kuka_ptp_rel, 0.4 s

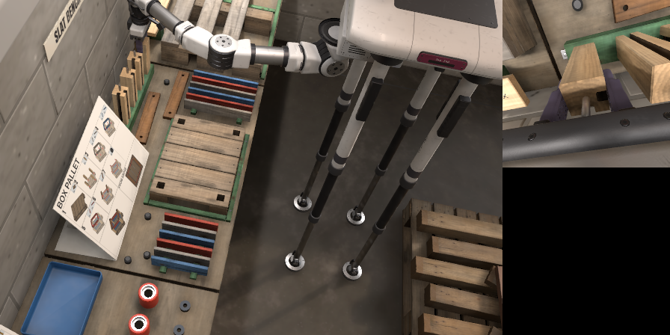R joints -22 92 90 56 88 91 146, 905 -73 166, 0 0 -100, 0 100 0, 44. Torso joints 684. Base. Camera 419 1386 1583, 0 -59 -81, -98 -17 12

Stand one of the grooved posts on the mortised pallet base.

PTP_REL {A1 0.06, A2 3.75, A3 -1.84, A4 -0.47, A5 -2.05, A6 3.64, A7 0.16}
GRIP(33.9)
